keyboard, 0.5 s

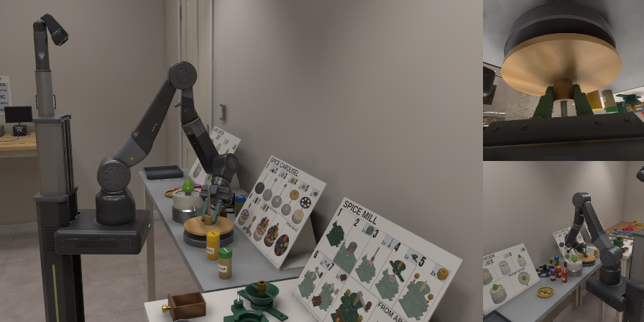R -104 566 1541, -24 74 -63, 93 0 -36, 31. Camera 641, 0 22 97, 100 -2 0

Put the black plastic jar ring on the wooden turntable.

> d3 r8 w8 z17
